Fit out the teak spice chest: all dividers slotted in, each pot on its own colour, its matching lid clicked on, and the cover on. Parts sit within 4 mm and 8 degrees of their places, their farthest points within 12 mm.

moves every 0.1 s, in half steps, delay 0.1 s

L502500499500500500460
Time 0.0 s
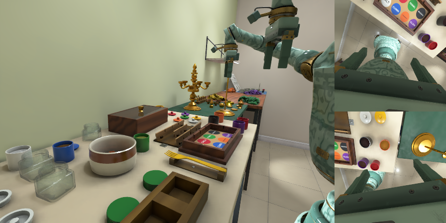C513 R580503488500600501519499598110e648460510 L583493389500600500519500598110e578437316

L490506495500506500460
R502498499 L470518487500514500460
L447530475500522500460
L430540467500532500460
L422546463500536500483
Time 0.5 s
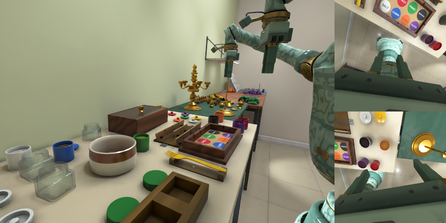C513 R580503488500600501519499598110e648460510 L575498385501600500531500595022e574442314

L420550462501538502500
L420548462501538502500
L418548462499538503500
L418548462498536501500
L418548462500538500500
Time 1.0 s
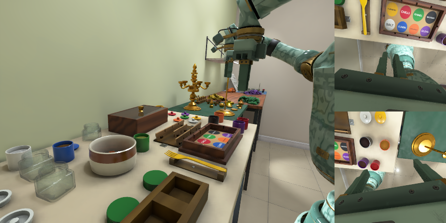C513 R580503488500600501519499598110e648460510 L553511375500600500562500579015e566459305

L418550462501538502500
L418552462501538502500
L420554464499538503500e487568494
L423554465499536503500e491568497
L438552472501530502500
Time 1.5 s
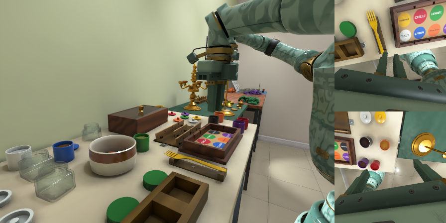C513 R580503488500600501519499598110e648460510 L532525366501600500585499553015e561477300

L458546482501522502500
L478530492501512502500
L493512498
hold
hold
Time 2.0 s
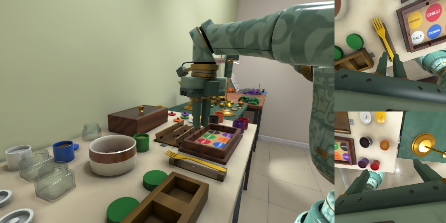C513 R580503488500600501519499598110e648460510 L523533362500600501591500541015e561487300

hold
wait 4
L501498502
B503501500
L502498499 B507503500
B511504500
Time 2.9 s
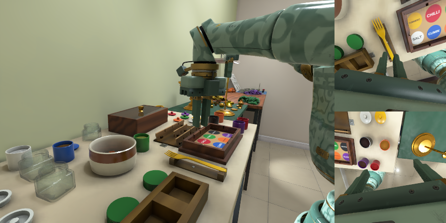C513 R580503488500600501519499598110e648460510 L523533362500600501591500541015e560486300

B514506500
B518507500
B521508500
B523508500
B523509500
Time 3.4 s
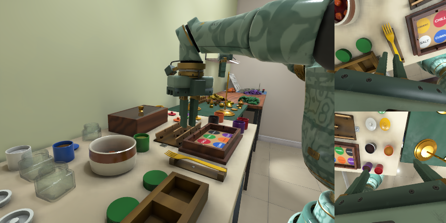C513 R570503486500600501519499598110e639460508 L513533360500600501591500541015e552486299

B523509500
B522509500
B521508500
B518507500
B515506500
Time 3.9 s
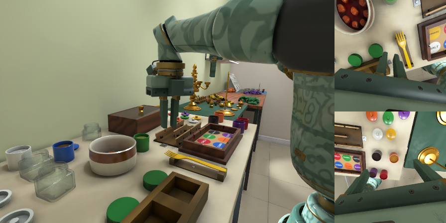C513 R558503484500600501519499598110e627460506 L501533358500600501591500541015e539486296

B511504500
B506502500
hold
hold
hold
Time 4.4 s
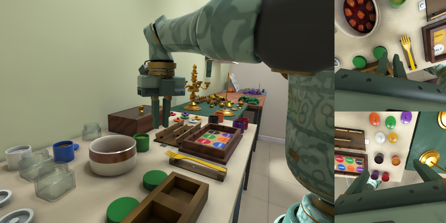C513 R554503483500600501519499598110e621460505 L497533358500600501591500541015e534486296

hold
R489510487500492500460
R477522474500482500460e468512498
R463534460500472500460
R456544450500466500500
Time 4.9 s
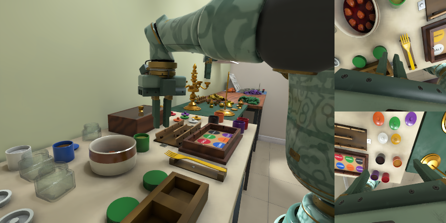C513 R550506479500600501511499599110e618461505 L497533358500600501591500541015e534486296

R452546444498464501500
R452546444499462503460
R450548445499462503460
R450548445499462503481
R450548445498462501500
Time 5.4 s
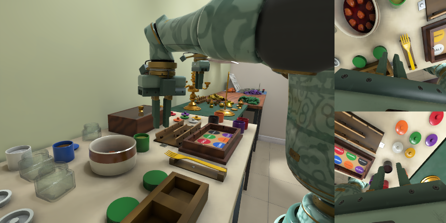C513 R537519465500600501477500597022e602463500 L497533358500600501591500541015e534486296

R450546445498462501500
R450548445499462503500
R450548445499462503500
R450548445501462502500
R450548445501462502500
